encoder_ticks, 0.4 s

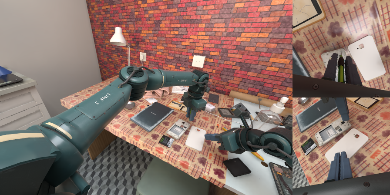R joints 62 27 -67 94 -108 52 0, 532 39 67, 30 70 -65, 87 -47 -10, 1. L joints 97 13 -111 45 -72 80 -7, 624 144 59, 1 -1 -100, -61 -79 0, 18. Torso joints 252. Base. Head 35 30. Camera 103 52 455, 71 49 -51, 57 -82 0
2757,2356,1290,3123,823,2634,2043,1,3148,2192,790,2566,1230,2963,1967,18,252,0,0,2048,2446,2395

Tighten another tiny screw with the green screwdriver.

2666,2326,1311,3084,847,2425,1855,0,3167,2181,723,2564,1293,2937,2523,18,253,0,0,2048,2446,2395
